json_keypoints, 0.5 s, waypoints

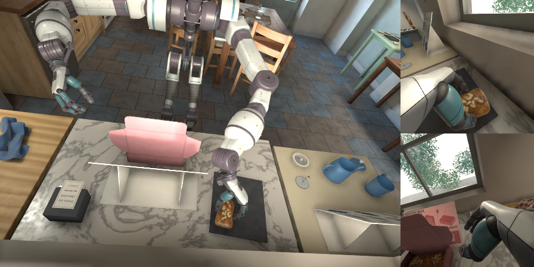R 675 -414 272, 18 72 -67, 97 -25 0, 40, tips 21 27 153, 30 88 155, 6 88 154. L 1014 233 64, 34 -24 -91, -29 -95 14, 55, tips 21 -21 153, 30 -95 154, 6 -97 154. Base. Camera 1331 -30 917, -65 13 -75, 0 99 17
{"right": {"points": [653.7, -500.2, 352.8, 646.0, -406.8, 272.0, 704.6, -421.7, 271.8], "thumb": [21.5, 27.3, 153.0], "index": [29.7, 87.9, 154.6], "middle": [5.8, 88.5, 154.3]}, "left": {"points": [973.0, 261.1, 173.5, 1003.0, 197.2, 69.4, 1024.7, 268.3, 59.1], "thumb": [21.3, -20.7, 152.9], "index": [29.8, -95.0, 154.2], "middle": [6.2, -97.2, 154.0]}, "base": [0.0, 0.0, 0.000]}

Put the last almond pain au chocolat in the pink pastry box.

{"right": {"points": [652.9, -500.3, 352.4, 645.6, -407.0, 271.5, 703.3, -421.7, 271.4], "thumb": [21.6, 27.3, 153.0], "index": [29.6, 88.1, 154.7], "middle": [5.5, 88.7, 154.4]}, "left": {"points": [916.2, 264.7, 232.6, 937.1, 198.3, 128.4, 967.4, 263.4, 118.2], "thumb": [21.6, -22.2, 152.8], "index": [29.8, -93.5, 154.0], "middle": [6.2, -96.3, 153.9]}, "base": [0.7, -0.2, 0.000]}
